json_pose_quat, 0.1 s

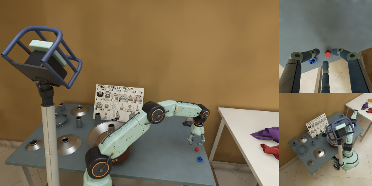R 326 -559 77, -1 0 -100, 55 -84 0, 37, tips 0 -27 146, 23 13 147, -23 14 146. Base. Camera -599 -237 913, 88 7 -47, 10 -99 4
{"arm": {"position": [0.326, -0.559, 0.077], "rotation": [0.001, -0.959, -0.285, 0.003], "gripper": 0.037, "thumb": [0.000, -0.027, 0.146], "index": [0.023, 0.013, 0.147], "middle": [-0.023, 0.014, 0.146]}, "base": [0.000, 0.000, 0.000]}

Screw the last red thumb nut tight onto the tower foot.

{"arm": {"position": [0.318, -0.583, 0.069], "rotation": [-0.004, -0.952, -0.305, 0.002], "thumb": [0.000, -0.026, 0.146]}}
